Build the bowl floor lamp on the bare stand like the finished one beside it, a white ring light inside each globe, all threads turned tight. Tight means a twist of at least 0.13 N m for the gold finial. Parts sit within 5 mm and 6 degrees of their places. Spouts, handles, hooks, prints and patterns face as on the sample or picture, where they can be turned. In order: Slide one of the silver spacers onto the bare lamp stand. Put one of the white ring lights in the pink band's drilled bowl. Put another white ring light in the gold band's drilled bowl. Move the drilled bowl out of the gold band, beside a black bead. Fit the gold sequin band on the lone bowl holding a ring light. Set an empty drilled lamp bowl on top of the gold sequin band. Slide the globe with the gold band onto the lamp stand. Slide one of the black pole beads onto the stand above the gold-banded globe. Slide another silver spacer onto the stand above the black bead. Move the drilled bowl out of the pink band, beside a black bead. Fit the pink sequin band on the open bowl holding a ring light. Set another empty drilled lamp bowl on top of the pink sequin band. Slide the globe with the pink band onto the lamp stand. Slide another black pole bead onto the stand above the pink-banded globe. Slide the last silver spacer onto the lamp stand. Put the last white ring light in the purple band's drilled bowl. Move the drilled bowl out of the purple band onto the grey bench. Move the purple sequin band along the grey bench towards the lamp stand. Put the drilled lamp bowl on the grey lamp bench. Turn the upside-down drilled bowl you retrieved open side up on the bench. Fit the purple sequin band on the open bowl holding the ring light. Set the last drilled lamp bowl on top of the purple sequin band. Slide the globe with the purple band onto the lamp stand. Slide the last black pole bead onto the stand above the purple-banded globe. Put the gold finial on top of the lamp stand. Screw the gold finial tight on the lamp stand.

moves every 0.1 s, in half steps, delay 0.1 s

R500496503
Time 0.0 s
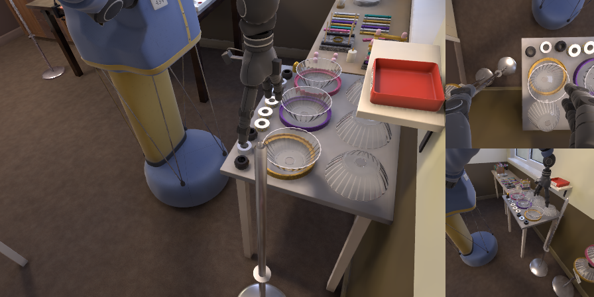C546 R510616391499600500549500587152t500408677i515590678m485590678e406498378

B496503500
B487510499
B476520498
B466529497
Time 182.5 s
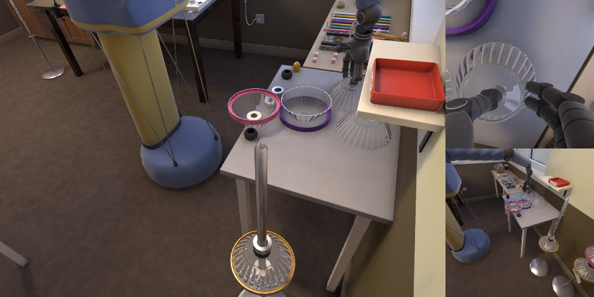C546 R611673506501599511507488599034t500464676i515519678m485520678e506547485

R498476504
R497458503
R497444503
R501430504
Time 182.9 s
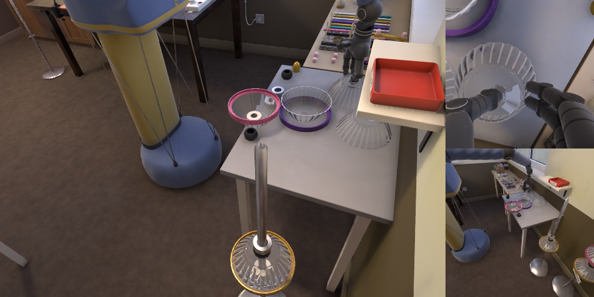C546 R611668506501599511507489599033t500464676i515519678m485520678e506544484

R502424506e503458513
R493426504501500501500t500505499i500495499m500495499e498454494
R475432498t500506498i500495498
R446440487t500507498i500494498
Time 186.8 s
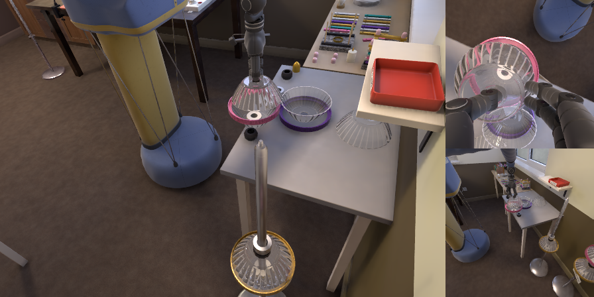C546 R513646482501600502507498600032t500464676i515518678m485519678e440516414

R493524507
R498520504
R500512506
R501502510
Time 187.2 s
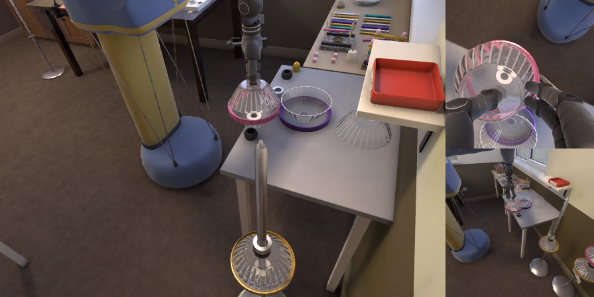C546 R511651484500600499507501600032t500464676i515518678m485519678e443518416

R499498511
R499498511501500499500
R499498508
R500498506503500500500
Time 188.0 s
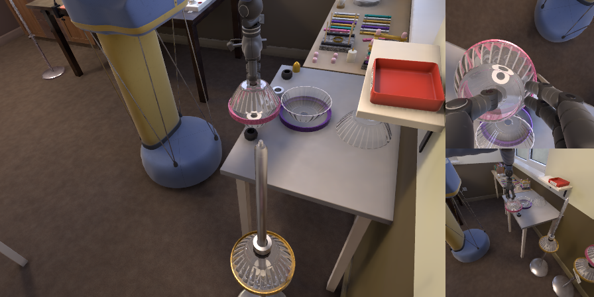C546 R512652485501600502507498600032t500464676i515518678m485519678e442520415

R499500496510500499500
R499502496509500498500
R498502494509500498500
R499500496507500499500
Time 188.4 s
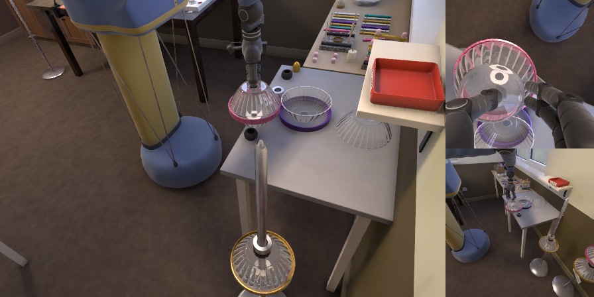C546 R511653484501600508507492599032t500464676i515518678m485519678e437522412

R499500496506500500500
R499502499506500500500
R500502500
Ri500497499m500497499
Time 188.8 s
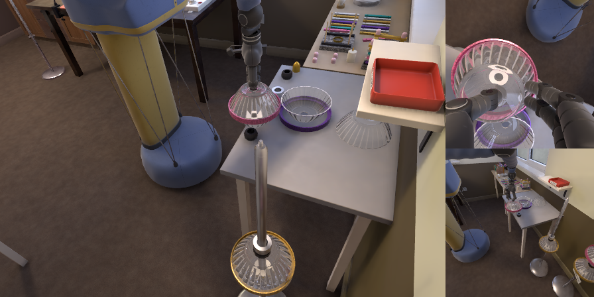C546 R511653483501599513507487599032t500464676i515518678m485519678e433524410

R500498503t500501500i500499500m500499500
R500498506t500499500i500501500m500501500
R499496508t500498500i500502500m500502500
R499494508t500497500i500504500m500504500
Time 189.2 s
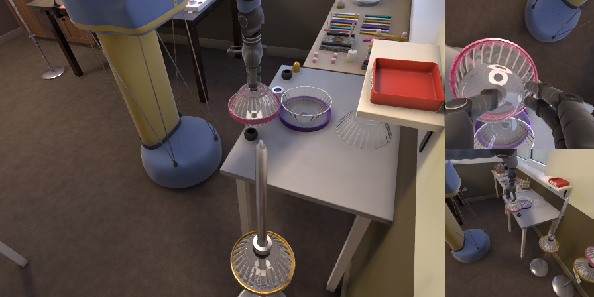C546 R511654483501599514507486599034t500463677i515519678m485519678e433525410

R499490508t500496500i500505500m500505500
R500488506t500487500i500520500m500520500
R500486506t500486500
R500484506e497490500
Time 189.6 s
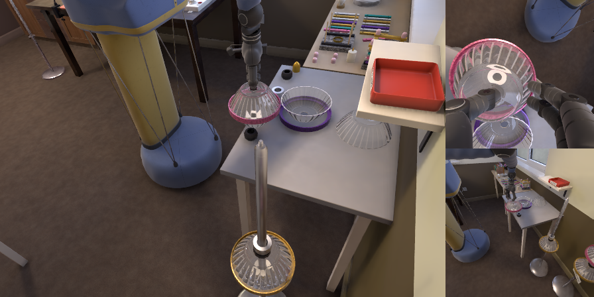C546 R511652484501599514507486599047t500457677i515526678m485526679e433524410

R500480506t500498500e499488501
R498478504t500503500e493488498
R500476503t500506500
R500476503t500506500
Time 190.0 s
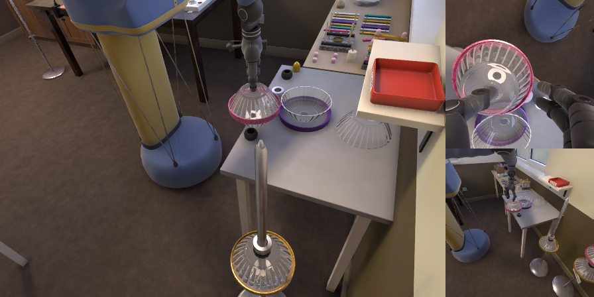C546 R511649485501599514507486599070t500448677i515540678m485540678e433521410

R500478503t500507500
R499484501t500506500
hold
R500496503
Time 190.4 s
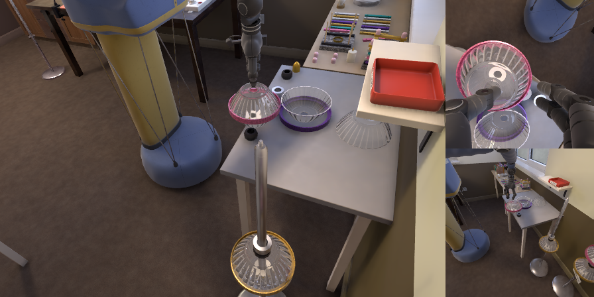C546 R511645485501599514507486599062t500456677i515540678m485541678e432519410

hold
hold
R497488503t500496500i500504500m500504500
R497480503501500499500t500488500i500513500m500512500
R496474501506504500500t500480500i500521500m500520500
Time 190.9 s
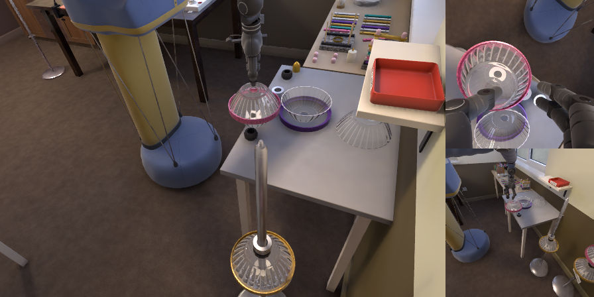C546 R511644485501599514507486599061t500457677i515541678m485541678e432519410

R490474501510510499500t500475500i500526500m500526500
R480470499514518498500t500475500i500527500m500528500
R469470498519522497500t500472499i500527499m500528499
R459480496523526496500t500480500i500522499m500521499e393526461
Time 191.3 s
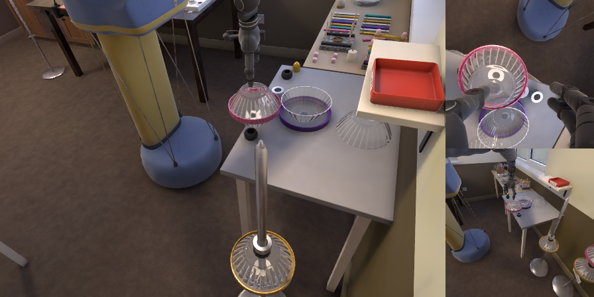C546 R509639484503598520514480597114t500431677i515568679m485568679e424519407

R455490494526528493500i500514499m500513499e379538463
R456498496527528492500t500496501m500506500e376548468
R456506496526530490500t500496499i500502500
R459510496523528490500t500497499m500501500
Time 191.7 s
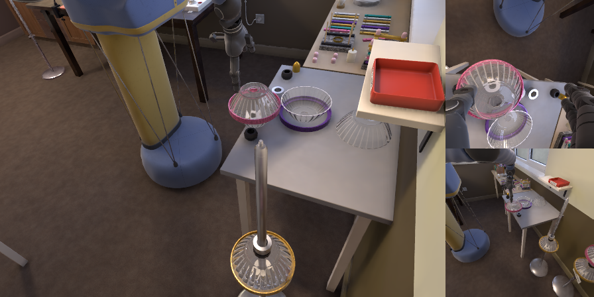C546 R501636483513593535531462587152t500411677i515590678m485590678e400526399

R461514495523528487500
R465514496525530486500t500499500
R465516496524530484500
R466518495521530484500
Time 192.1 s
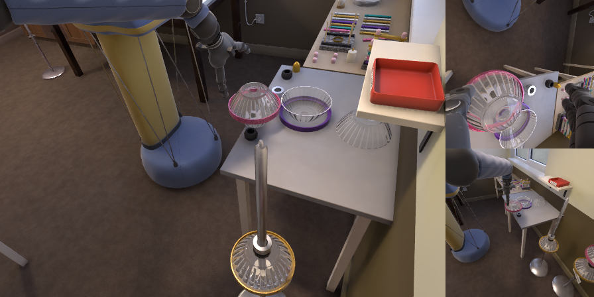C546 R493639483529584546545445571152t500408676i515591678m485591678e374537396

R468522497521528481500
R470524497520530480500
R470524497520530480500
R473526497518530478500
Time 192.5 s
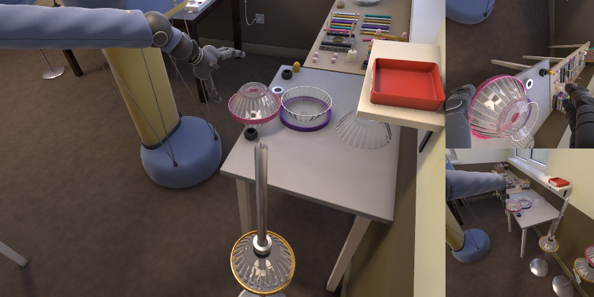C546 R487644481549572549550430551152t500408677i515591678m485591678e350546398

R475528498516528478500
R476530497514530477500
R478530496514530477500
R476532497513530475500
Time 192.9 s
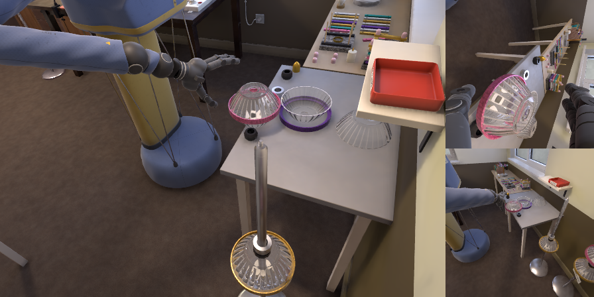C546 R482649480569557544548418531152t500408677i515591678m485591678e333552403

R480534499512530474500e487528509
R483538499510530472500e506534500
R487538498509530474500e527548497
R490542498506530473500
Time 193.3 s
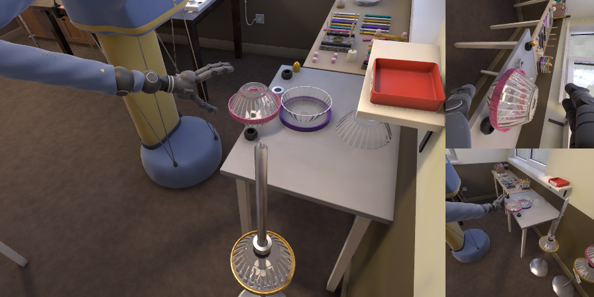C546 R479655479586540532537408514152t500408677i515591678m485591678e329558405

R493544498505532472500
R501546499503532473500
R510544499503530473500
R523538501500528476500
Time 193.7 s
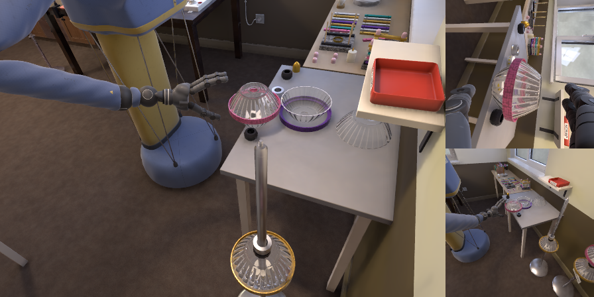C546 R478664476597522514522402503152t500408677i515591678m485591678e340574405

R531528502500524479500
R529518506500518484500
R519510507499512490500
R511502506
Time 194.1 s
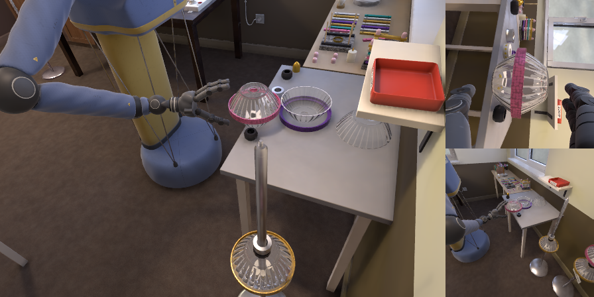C546 R483670475600508498508400499152t500408677i515591678m485591678e352594408

R504500504499504499500
R500498503499502499500
R500498503
hold
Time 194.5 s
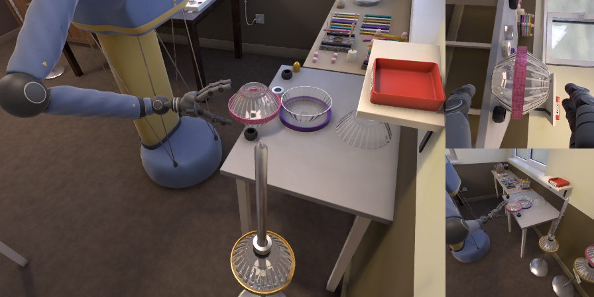C546 R484671475600505495505400500152t500408677i515591678m485591678e355598409

hold
hold
R510498502
R521500503
R534500502
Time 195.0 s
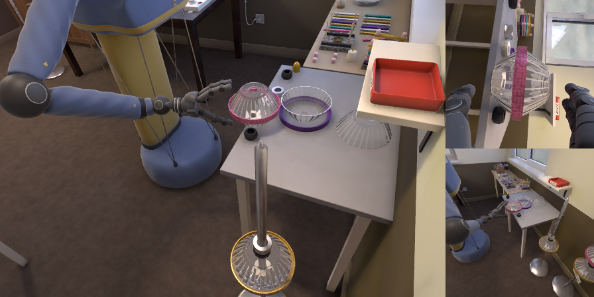C546 R486671475600505495505400500152t500408677i515591678m485591678e355598409

R542500503
R540498502
R531498499
R527498500
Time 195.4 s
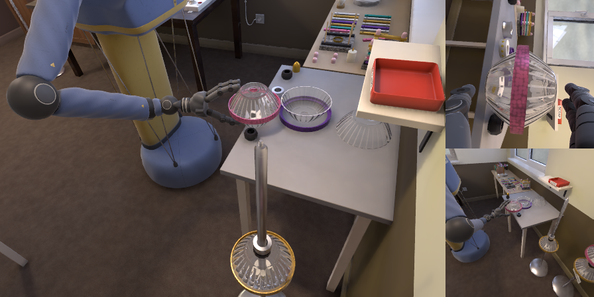C546 R494671475600505495505400500152t500408677i515591678m485591678e360600410

R525498502
R521498503
R517498501
R510496502
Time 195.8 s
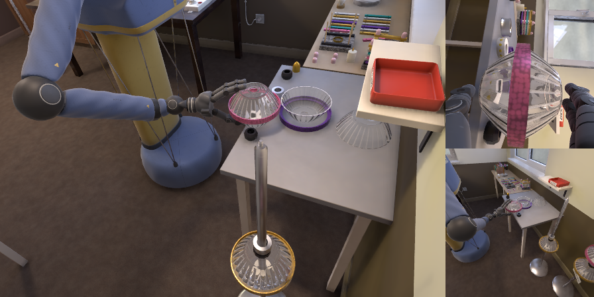C546 R499672475600505495505400500152t500408677i515591678m485591678e364602410

R504496502
hold
Rt500504500i500495500m500496500
Rt500505500m500495500
Rt500505500i500495500m500495500
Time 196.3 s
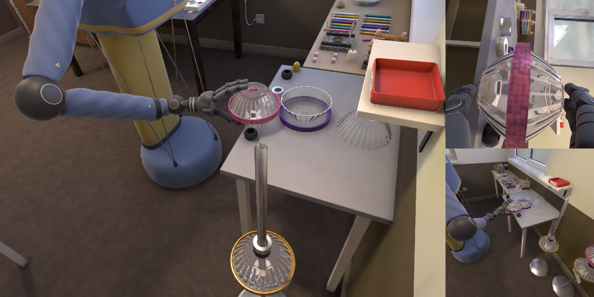C546 R500672475600505495505400500152t500410677i515588678m485588678e364602410

Rt500504500i500495500m500496500
Rt500504500i500495500m500495500
Ri500495500
Rt500503500i500496500m500496500
Rt500499500i500499500m500501500
Rt500503501i500497501m500497501
Rt500508503i500493502m500494502
Rt500514504i500489503m500489503
Ri500489503
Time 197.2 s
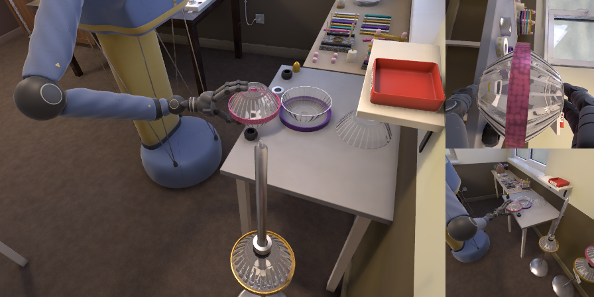C546 R500671475600505495505400500142t500417677i515581678m485581678e364602410

Rt500513502i500488502m500489502
Rt500512502
Ri500489502
hold
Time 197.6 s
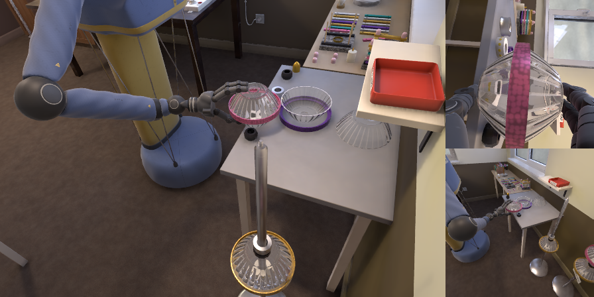C546 R500672475600505495505400500138t500418677i515579678m485579679e364602410

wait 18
Rm500491501
hold
hold
hold
hold
Rm500491502
hold
hold
hold
hold
hold
hold
hold
hold
hold
hold
hold
hold
hold
hold
hold
hold
Ri500489502
hold
hold
R499488501
R499476501
R500458503i500490502e491476490
R500444503t500513503m500492502e488468487
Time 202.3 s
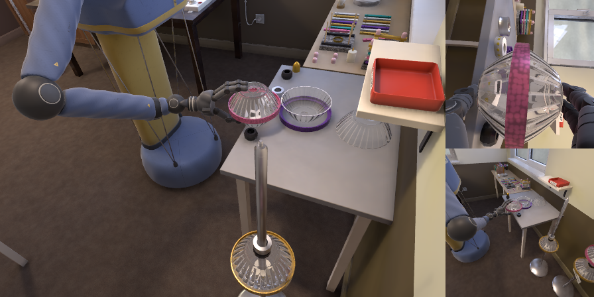C546 R500670475600505495505400500138t500418677i515578678m485578679e364601409

R500444500e485466486
R499450496
R498442486500502500500
R496432471500504500500
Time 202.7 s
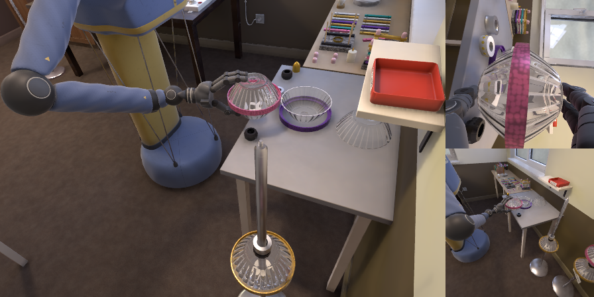C546 R500659474600506495506400500138t500418677i515578678m485578679e361594407

R493422453499506499500e454438484
R492414440500506497500e447428485
R493412434500506497500e441424488
R493414432499508499500
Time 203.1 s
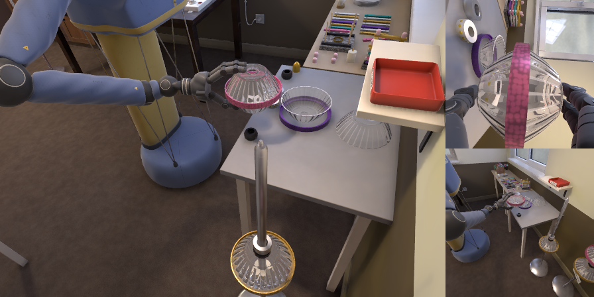C546 R499644464599506491506400499138t500418677i515578678m485578679e352582404

R490416429499510499500
R489418427500510500500
R490418426500510500500
R492418424499510499500
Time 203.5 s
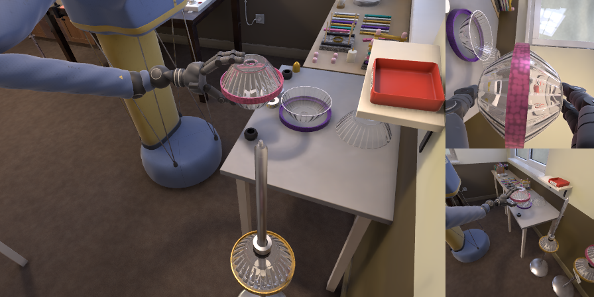C546 R497627449599506484506400499138t500418677i515578678m485578679e339568403

R491422423499510499500
R489422424499510499500
R489422424499512499500
R488422423499512499500
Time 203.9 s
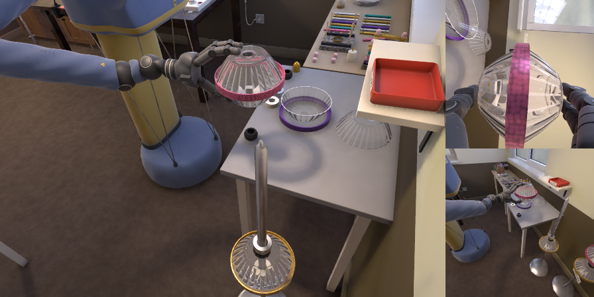C546 R496611432597506477506400499138t500418677i515578678m485578679e325557406

R489424421500512500500
R488426420500512500500
R488428420499512499500
R488428417499512499500
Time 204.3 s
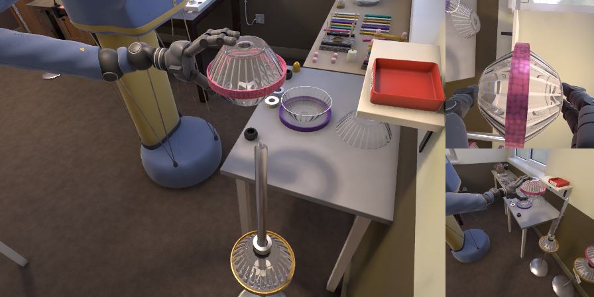C546 R493595414595506469506400498138t500418677i515578678m485578679e314549410

R488430417500512500500
R487432416500510500500
R486436414499510499500
R486438411499510499500
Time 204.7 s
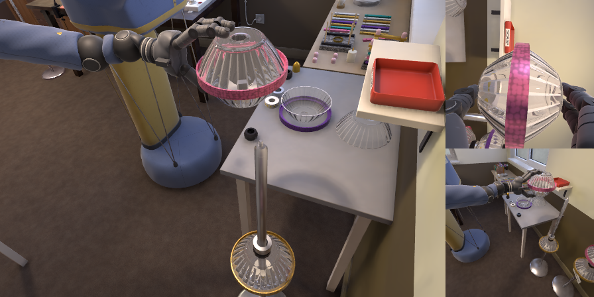C546 R491581395592506461505400498138t500418677i515578678m485578679e307544414

R486442408500510500500
R487450407500510500500
R490462407499508499500
R496474408499508499500
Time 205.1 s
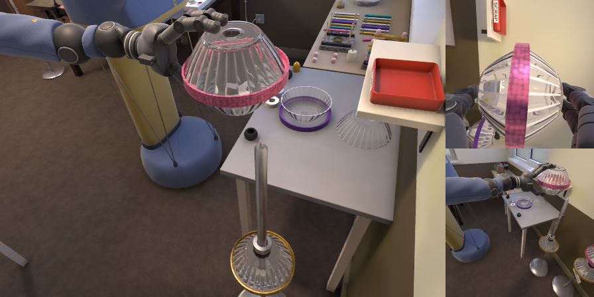C546 R488570375589506455505400497138t500418677i515578678m485578679e303542416

R506494422500506500500
R518506442500504500500
R524508463500504500500
R522502480
